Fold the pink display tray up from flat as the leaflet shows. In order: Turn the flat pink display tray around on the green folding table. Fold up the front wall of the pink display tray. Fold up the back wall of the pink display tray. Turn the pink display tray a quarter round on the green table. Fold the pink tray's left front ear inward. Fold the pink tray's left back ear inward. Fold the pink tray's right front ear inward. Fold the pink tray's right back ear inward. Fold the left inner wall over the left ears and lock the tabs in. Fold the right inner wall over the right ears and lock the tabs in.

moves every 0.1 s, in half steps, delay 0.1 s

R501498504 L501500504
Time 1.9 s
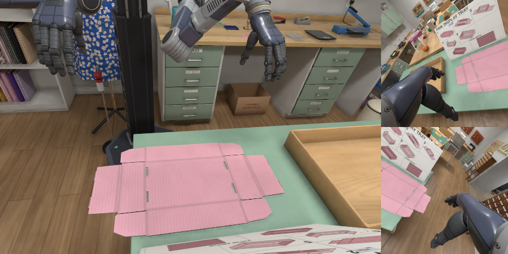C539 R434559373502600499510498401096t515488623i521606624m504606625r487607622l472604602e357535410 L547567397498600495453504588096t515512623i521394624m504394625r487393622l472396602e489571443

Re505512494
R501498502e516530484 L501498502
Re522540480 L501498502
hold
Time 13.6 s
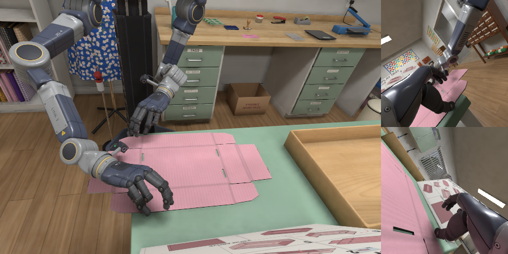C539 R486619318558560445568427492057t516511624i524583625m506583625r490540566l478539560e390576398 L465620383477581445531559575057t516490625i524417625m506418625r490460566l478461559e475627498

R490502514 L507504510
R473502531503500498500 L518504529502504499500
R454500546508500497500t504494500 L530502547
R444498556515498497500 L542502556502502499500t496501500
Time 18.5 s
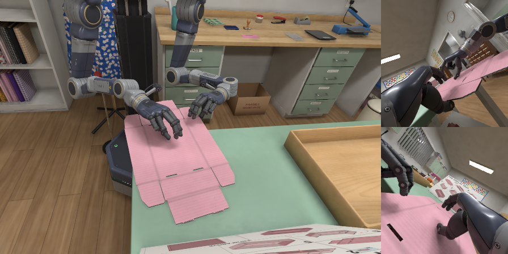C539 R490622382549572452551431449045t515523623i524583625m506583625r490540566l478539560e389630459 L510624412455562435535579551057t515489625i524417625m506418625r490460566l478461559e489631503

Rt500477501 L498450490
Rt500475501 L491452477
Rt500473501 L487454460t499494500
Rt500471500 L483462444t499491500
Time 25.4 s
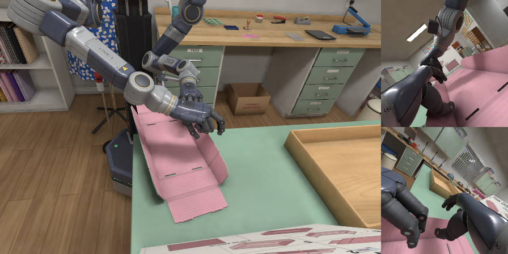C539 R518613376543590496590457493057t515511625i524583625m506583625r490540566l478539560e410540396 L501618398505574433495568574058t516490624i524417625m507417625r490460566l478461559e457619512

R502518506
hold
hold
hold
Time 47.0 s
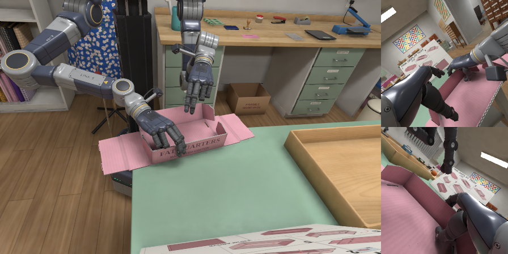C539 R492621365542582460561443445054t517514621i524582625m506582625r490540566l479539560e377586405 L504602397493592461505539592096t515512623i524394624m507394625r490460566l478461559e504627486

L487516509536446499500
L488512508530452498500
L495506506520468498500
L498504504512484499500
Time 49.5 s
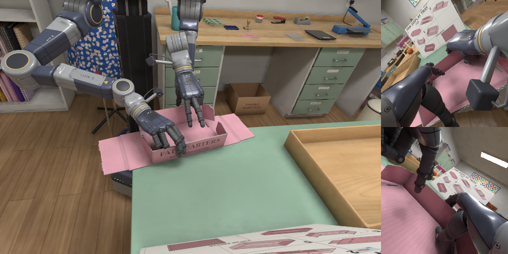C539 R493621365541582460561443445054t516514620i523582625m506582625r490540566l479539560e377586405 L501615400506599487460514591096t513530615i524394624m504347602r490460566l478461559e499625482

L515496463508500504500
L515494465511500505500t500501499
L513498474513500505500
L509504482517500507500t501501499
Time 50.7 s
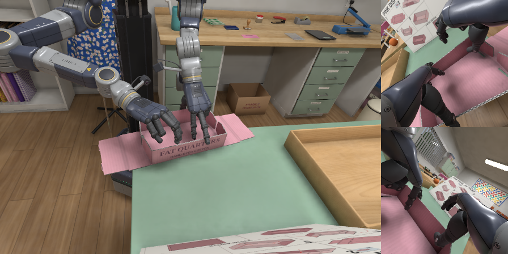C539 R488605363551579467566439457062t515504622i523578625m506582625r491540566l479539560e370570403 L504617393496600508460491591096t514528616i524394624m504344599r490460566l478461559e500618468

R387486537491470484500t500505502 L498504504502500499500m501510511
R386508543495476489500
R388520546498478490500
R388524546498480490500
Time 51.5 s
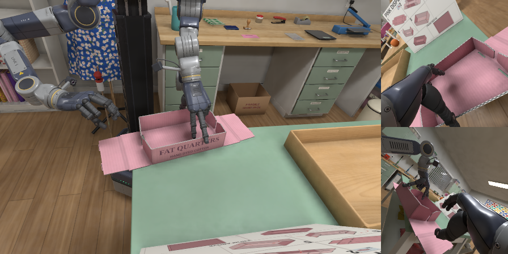C539 R440609380572565478563424482057t515511624i523582625m506582625r491540566l479539560e336576444 L504616393497600508460492591096t514529615i524394624m504349605r490460566l478461559e500617468

R407578521498510490500
R413582519498512490500
R449586511497512492500
R488586501499512496500
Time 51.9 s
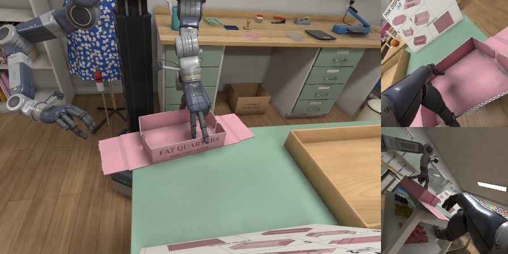C539 R420628384576557470554418479057t515511624i523582625m506582625r491540566l479539560e336590464 L504616393497600508460492591096t514529615i524394624m504349605r490460566l478461559e500617468

R513578494500508500500
R525564487501506502500
R556536478
R577506471
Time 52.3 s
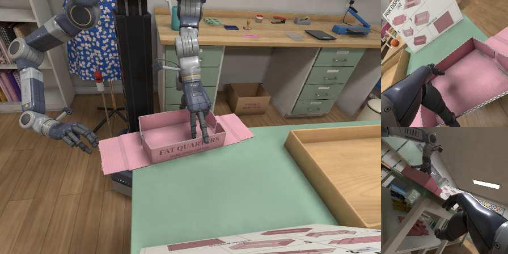C539 R427641380575557466552418476057t515511624i523582625m506582625r491540566l479539560e343600461 L504616393497600508460492591096t514529615i524394624m504349605r490460566l478461559e500617468

R554470480498500501500
R519438496
R504420502501494504500
R509416503503484508500
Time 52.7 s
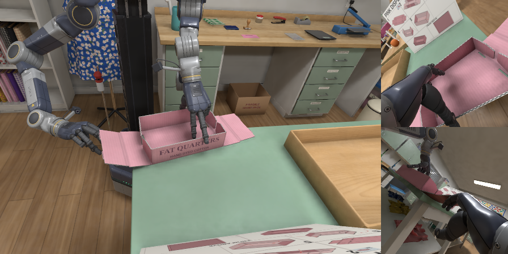C539 R434633378575558467553418477057t515511624i523582625m506582625r491540566l479539560e343599458 L504616393497600508460492591096t514529615i524394624m505349605r490460566l478461559e500617468

R524418500504470512500m500502500
R533426494505462514500m500501500 Lt499501500m500497496
R524454496502474510500i501502500 Lt499498502m500495492
R510484500 Lt500496503m500495492
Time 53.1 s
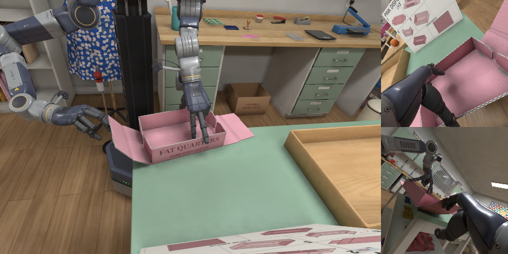C539 R439617377574565485564424487057t515510624i523581625m506583625r491540566l479539560e338581443 L504617393497600508460491591096t514531614i524394624m504347603r490460566l478461559e500617468

L499502506t500495503m501496494
Ri500502500 Lt500501499m501500500
Lm501505507
Ri500502501
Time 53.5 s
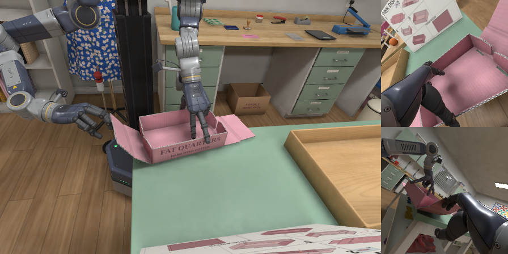C539 R439616378574566486565425488057t515510624i524582625m506583625r491540566l479539560e338579441 L504617394496600509460490591096t513528616i524394624m504342595r490460566l478461559e500617468

Ri500502501
R499498506
Ri500502500 Lt500501500m499503505
Lt501499501m499505507
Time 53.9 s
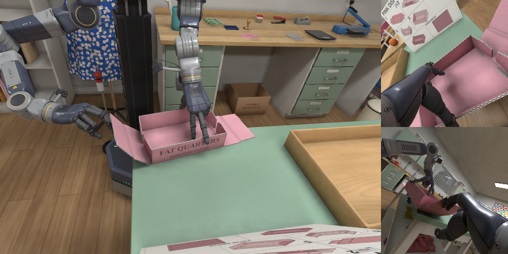C539 R439616378574566486565425488058t515510624i524583626m506583625r491540566l479539560e338579441 L504617394496600509460490591096t513530614i524394624m505345600r490460566l478461559e500617468

Lt501498501m498507508
Ri501501499 Lt501499501m498510511
Lt501498501m498507507
hold
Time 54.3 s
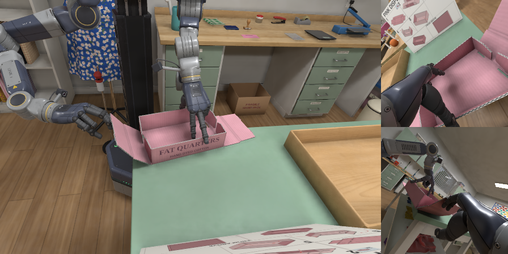C539 R439617378574566486565425488057t515510624i524582625m506583625r491540566l479539560e338579441 L504617393497600508460491591096t514529615i524394624m504348604r490460566l478461559e500618468

hold
Ri500502500
hold
Re503508501
Re505526511
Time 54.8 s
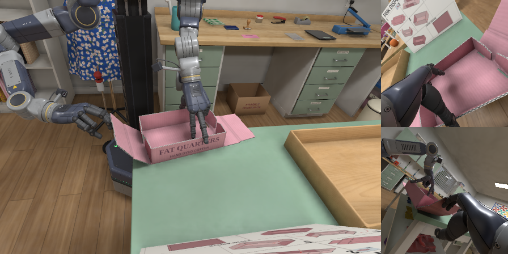C539 R439617378574566486565425488058t515510624i524583625m506583625r491540566l479539560e338579441 L504617393497600508461491591096t514530614i524394624m504349604r490460566l478461559e500618468

Re509540516
Ri500501500e510542518
R514488495499490503500t500508500i500493500m500493500e514520485
R539464485501468512500t500512500i500488500m500488500e529476419
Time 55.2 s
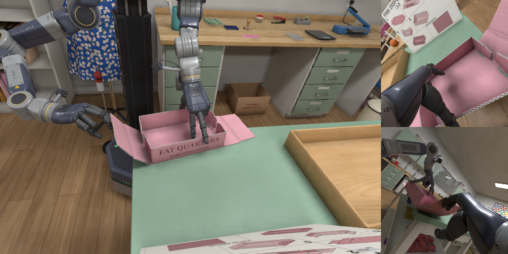C539 R439616378574566487565425489057t515511624i524583625m506583625r491540566l479539560e339586444 L504617393497600508461491591096t514530614i524394624m503349604r490460566l478461559e500618468

R561452475501450519500t500512500i500488500m500488500
R574456473499446520500t500510500i500495500m500493500
R578464480497448517500t500503500i500496500m500495500
R578472490497450514500t500503500i500497500
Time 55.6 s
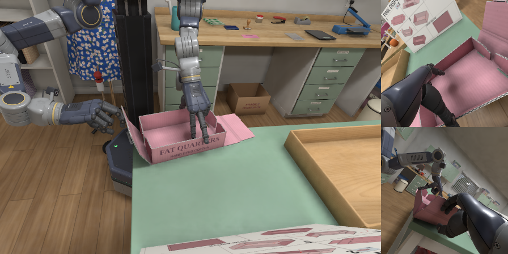C539 R452608373565575512573433514031t515524625i524571625m506569625r491540566l479539560e349576421 L504617393497600508460491591096t514530614i524394624m503349604r490460566l478461559e500617469

R575480499492462513500t500506498i499496499m500497499l500500499
R567484509484482509500t501517495i499491498m500493497r499500498l500500497
R553492517477498509500t500501500i500500501m500501500r500500501l501500500
R538504520468504513500t500495502i501502501m500504502r500500501l500500501
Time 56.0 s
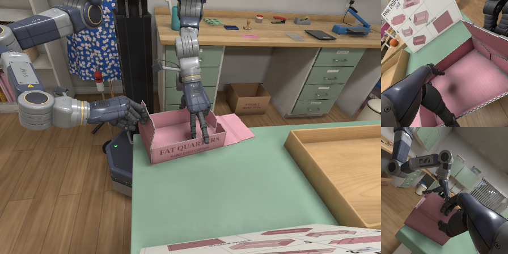C539 R468604374554582517574444537012t516535622i523563624m506561623r490540565l479539558e367566404 L504617393497600508460491591096t514530614i524394624m503349604r490460566l478461559e500617469

R525518519463506516500m500508503
R516534516460506520500t500496501i501505501m500503501
R508546512462508522500i500504501
R507548510460510520500i500502501m500499500
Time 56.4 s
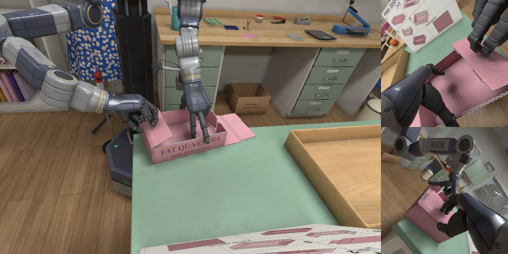C539 R471610376542590490582467546028t515526625i524569626m506568625r490540566l478539560e365558405 L504617394497600508460491591096t514530614i524394624m502349604r490460566l478461559e500617469

R506546508462512519500i500501500
R505546507465512517500i500499500
R503538505471512515500
R502526503483510514500i500496500
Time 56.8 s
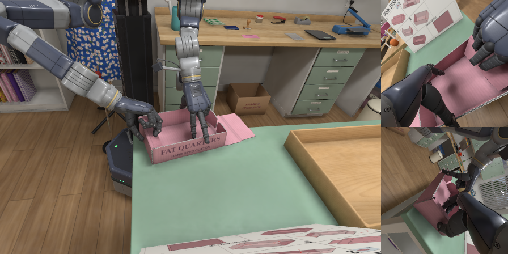C539 R472618376531589467588487545029t515526624i524572626m506568625r490540566l478539560e366550405 L504617394497600508460491591096t514530614i524394624m502349604r490460566l478461559e500617469

R501512502492506513500i500495499
hold
R498502501i500496499
Ri500496499
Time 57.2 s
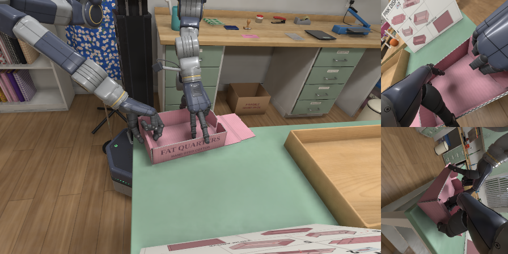C539 R472620376523589461590495542027t515526624i524569626m506568625r490540566l478539560e372541403 L504617394497600508460491591096t514530614i524394624m502349604r490460566l478461559e500617469

hold
Rt500504500i500498500m500496500
Rt500505500i500499500m500495500
Rt500505500i499500500m500495500
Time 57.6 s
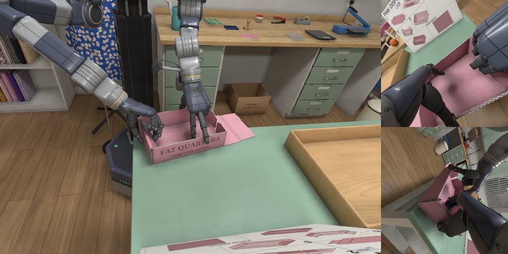C539 R472621376523589461590495542025t515528625i524569625m506566626r490540566l478539560e372541403 L504617394497600508460491591096t514530614i524394624m502349604r490460566l478461559e500617469

Rt500506498i499496499m500497498
Rt502522492i498488497m500489495r500500498l501501498
Rt504537483i498480494m499482491r500500497
Rt506541478i498479492m499480490l501500497
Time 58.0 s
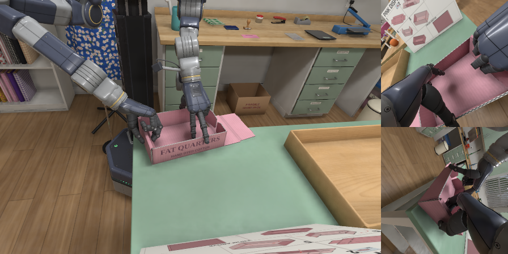C539 R472621376523589461590496542013t515534623i523563624m506561624r490540565l479539559e371541403 L504617393497600508460491591096t514530614i524394624m502349604r490460566l478461559e500617469

Rt505534481i498484494m499483492r500500497l501500497
Rt504532482i498485494m499483492r500500497
Rl500500498
Rm497483491r500500497l500500498
Rt503527486i498488495m498486493
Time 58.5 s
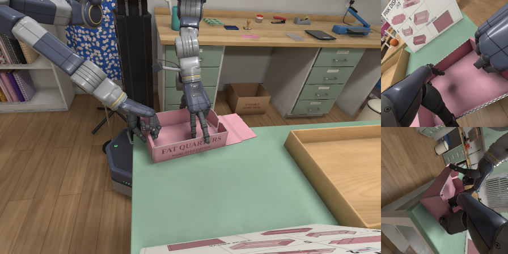C539 R472621376523589461590496542003t516540622i523558623m508558623r491540561l479540555e371541403 L504617393497600508460491591096t513530614i524394624m501349604r490460566l478461559e500617469

R502506503501500497500t501511496i499496499m498495498r500501500l501500500
R501516504501498494500t499500500i500501500m499501500r500500502l500500501
R499522503501498494500t500499500m499501500
R501528502i500501500l500500501
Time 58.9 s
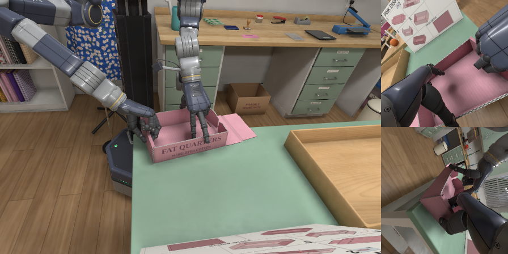C539 R472622376525588461590493543005t516538622i523558624m508558623r491540560l479540555e370544403 L504617394497600508460491591096t513530614i524394624m501349604r490460566l478461559e500617469

R500530500 Lt501500500m506496496
R498534501t500503499 Lt501499501m509494493
R498536501t500504499i500498500r500500503 Lm511494492
Rt500505499i500497500 Lt500498501
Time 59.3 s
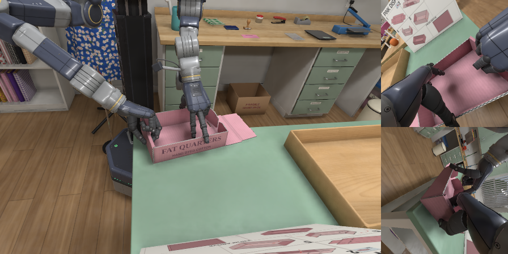C539 R472622376528587460590491543009t516535623i523559624m508559623r491541558l479540555e369547403 L504617394496600509460491591096t514529615i524394624m508344599r490460566l478461559e500617469

Rt500506498 Lt500498501m499502501
Lm494504505
R497524502t500507497r500499505 L503492498t500499501m493504505
R497510502i500498499 L503476498
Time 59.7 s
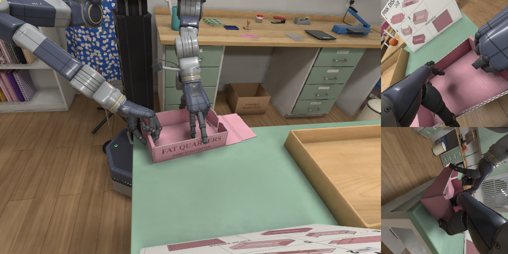C539 R472622376528587460590492543008t516535623i523557624m508559623r490542558l479540555e369546403 L504617394496600509460490591096t514529615i524394624m508345600r490460566l478461559e500617468

R497504502505498504500t500508497r500499506 L502442499
R498502501i499497499r500499506 L500414500t500502499
R498502501t501508498r500498506 L499434503t500503498
Ri499495498 L499474503
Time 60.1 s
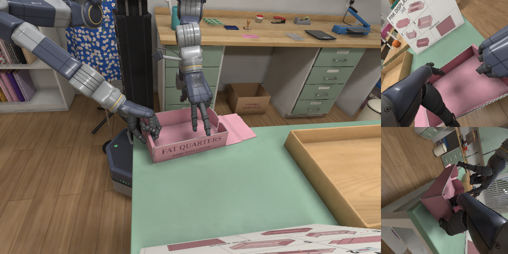C539 R472622376527588461590492544007t516537622i524559624m508559624r491541561l479540556e369546404 L504606393496600509460490591096t514528616i524394624m505346601r490460566l478461559e500612462

Rt501507498r500499504
Rt501507497
Rt501508497i499494498
Ri499493498
Ri499493497r500500502
Rt501509496m500498499 L501500504
Ri498492497
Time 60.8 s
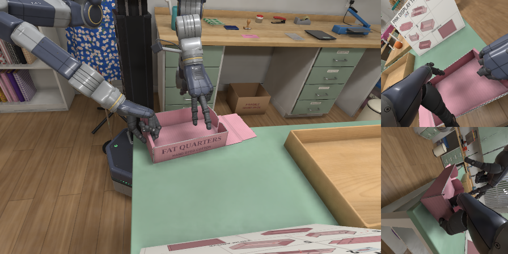C539 R472622376527588461590492544006t516538622i524558624m508560624r491539563l479540556e369546404 L504603394496600509460490591096t514531614i524394624m505347601r490460566l478461559e500610460

Ri498492497r500500501
Rt501510496
Ri499491496
R502506506501502504500r499501501
R502510510498506508500
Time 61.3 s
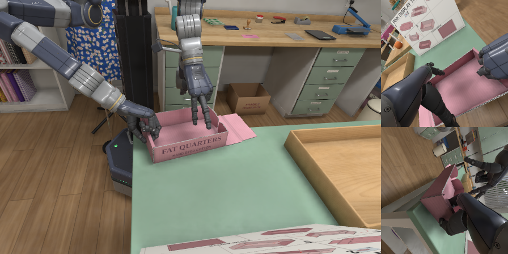C539 R472622376527588461590492544006t516538622i523558624m508559623r491539563l479540556e369546404 L504603394496600509460490591096t514531614i524394624m505347601r490460566l478461559e500610460

R502516513497508509500t502511495i498491496r500501501
R501526512i498490496r500501501
R501534512t502512495
R498540511
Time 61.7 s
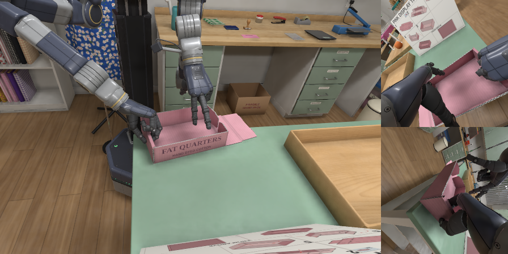C539 R472622376522588458592496539005t516537621i523557623m508559623r490540560l479540556e373539403 L504603394496600509460490591096t514531614i524394624m505347601r490460566l478461559e500610460

R498542511t502514496
Rt502514495r500500504
R496542512t502515495
Ri498492497
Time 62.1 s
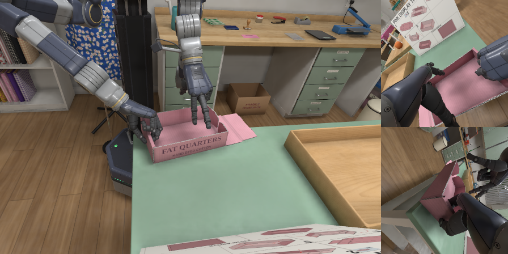C539 R472622376522588457592496539005t516537622i522556623m508558623r490541558l479540555e374539403 L504603394496600509460490591096t514531614i524394624m505347601r490460566l478461559e500610460

Rr500500505
Rt503516494
hold
R496534512505496504500t503515495i500494498m500502501r501499507
R496518512506494501500m500503501
R498504511504494499500t503514495i500494498
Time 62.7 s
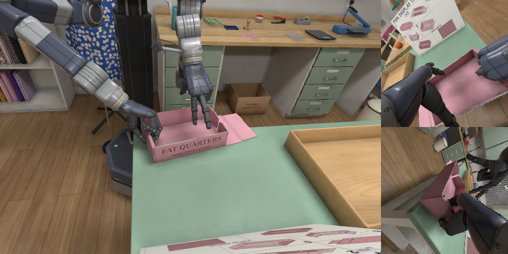C539 R472622376523588459591495540006t516538622i523557624m508560624r491541560l479540556e372541403 L504603394496600509460490591096t514531614i524394624m505347601r490460566l478461559e500610460

R500496510r500499506
R500494510i499493497
R500494507500500500500t502512495r499499503
Rt501511495
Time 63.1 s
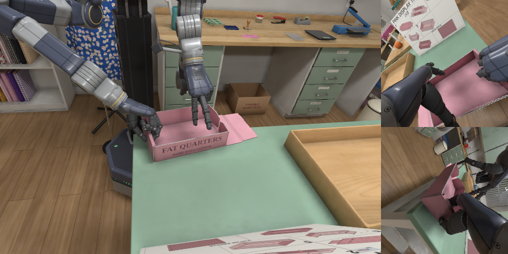C539 R472621377524589460591494542006t518540622i524560624m508561624r491540565l479540556e371541404 L504603394496600509460490591096t514531614i524394624m505347601r490460566l478461559e500610460

Rt501510495i498491496
Rt500509496
Ri498490496
Rt500506496i498492496m500501499r501500500
R501502502502500499500t499505497r500500499
R501504502501498497500t499505497
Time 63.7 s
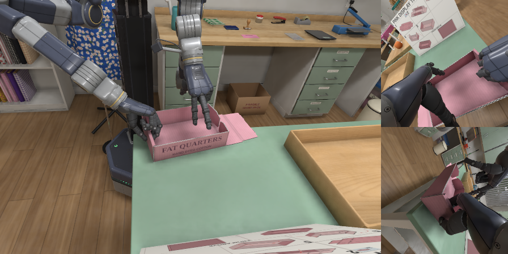C539 R472621377524589461591494541006t517540621i523559624m508561624r491539565l479540556e371541404 L504603394496600509460490591096t514531614i524394624m505347601r490460566l478461559e500610460

R498504501t499505498r500500498
Rt499505498i500494497
Rt499505498r500501498
Rt499504498i500495498r500501498
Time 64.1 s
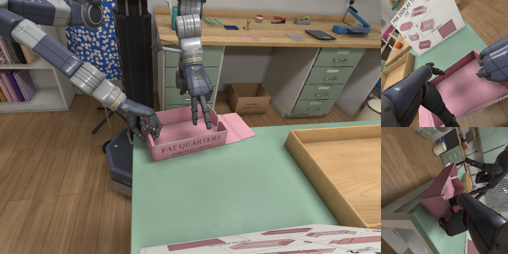C539 R472622377526588461590492542008t517537621i522558622m508562623r491539563l479540556e370543404 L504603394496600509460490591096t514531614i524394624m505347601r490460566l478461559e500610460

Ri500496498
Ri499497499r500500498
hold
Rt499504499i499498500r499500499
hold
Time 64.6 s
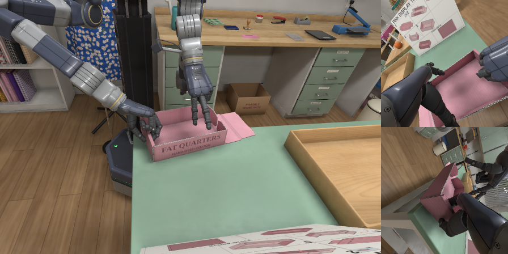C539 R472622377525588461590493542008t516537621i523558622m508562623r491540560l479540556e370543404 L504603394496600509460490591096t514531614i524394624m505347601r490460566l478461559e500610460

R501498504t500503499
Ri500498499r500500501
Rt500503499
Ri500499499
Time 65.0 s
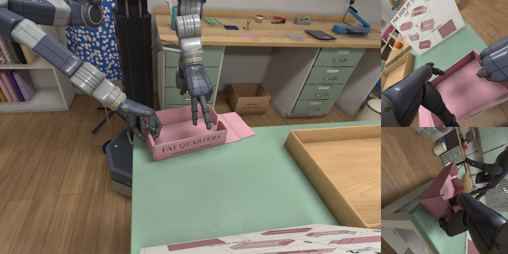C539 R472622377526588461590492542009t516537621i523558623m508562623r490540561l479540556e370543404 L504603394496600509460490591096t514531614i524394624m505347601r490460566l478461559e500610460

Rt500502500i500499500
R501500504t499495501i501504501m500505501r500500502l500500501
R501500509500498500500t499491503i501507502m499505502l500500502
R502500510t498489503i501509502m499505502r500500502l500499502
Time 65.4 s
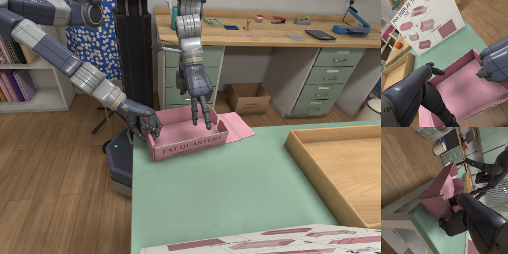C539 R472622378526588461590492542013t516535622i523562624m508565624r490540562l479540556e369543404 L504603394496600509460490591096t514531614i524394624m505347601r490460566l478461559e500610460

R500500507500498500500t499491502i501507501m499503501r500500503l500500502
Rt500495501i500505501r500500503l500500502
Rr500500504
R501502502r500500504
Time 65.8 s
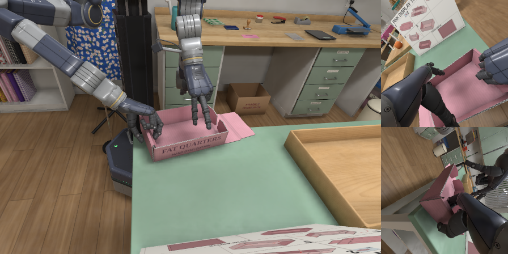C539 R472622379526588461590492543030t515525624i524571625m507569625r490540564l478539558e369543404 L504603394496600509460490591096t514531614i524394624m505347601r490460566l478461559e500610460

Ri500499500r500500504
R501502502501500502500i500498500
Ri500497500r499501504
Ri500497499
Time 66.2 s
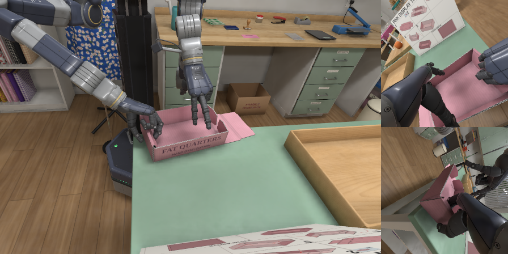C539 R472621379526588462590492543032t515524624i524572626m507569625r490540566l478539559e369543404 L504603394496600509460490591096t514531614i524394624m505347601r490460566l478461559e500610460

R501506502i500496499m499499500 L502510510494500499500
R500510500m500499500 L502532528487500495500
R500512500i499496499 L501548536480500492500
R500512500 L498554526480500492500
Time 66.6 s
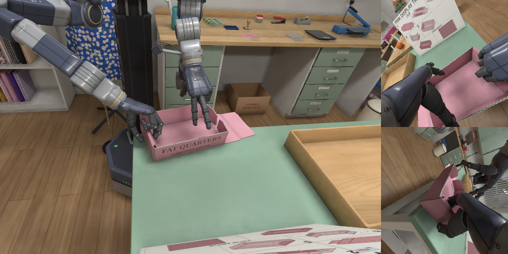C539 R472621379527588461590492543030t515524624i524570626m506568625r489540566l478539559e369544404 L504607397499600502460497592096t514531614i524394624m505347601r490460566l478461559e500618470

L502544506485500493500
Rr501501503 L506522488496500498500
R500512500 L508506480504500502500
Rr501500503 L507502483511500505500
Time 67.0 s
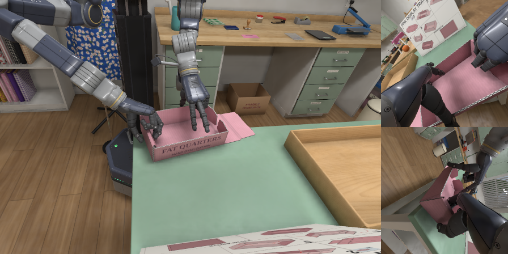C539 R472622379527588461590492543030t515524624i523569625m507568625r490540565l478539559e369544404 L505615397502600495460506591096t514531614i524394624m505347601r490460566l478461559e501622475

L506506491515500507500
R500508500i500498500 L503510498517500507500t500499501
R500504500 L501510502513500505500t500498502
R501496502499502506500r499500504e510490498 L497506507508500504500t500497502
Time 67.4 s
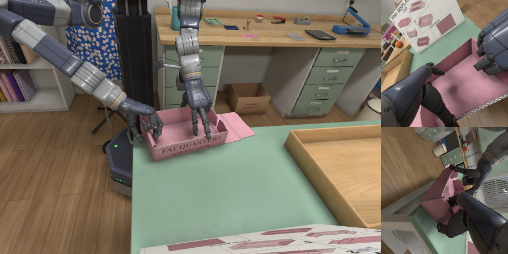C539 R472622379527588461590492543029t515524625i524569625m507568625r491540565l478539559e369544404 L505616396498600506460494591096t514531614i524394624m505346601r490460566l478461559e501619471

R501494502497504507500i500498500 L498506511m499501502
R503494501 L498504508503500501500m499504506
Rr500500501 Lm498506509
Rr500500499 Lt500498501m498511513
